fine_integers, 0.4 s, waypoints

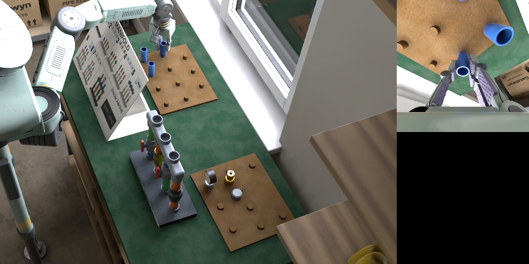R 782 407 809, 12 12 -98, -69 72 0, 24. Base. Camera 121 -1113 2431, 30 53 -79, 91 -40 8
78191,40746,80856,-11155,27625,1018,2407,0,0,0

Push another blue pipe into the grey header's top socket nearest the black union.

77088,36814,86345,-10651,27965,818,27,-17,22,1
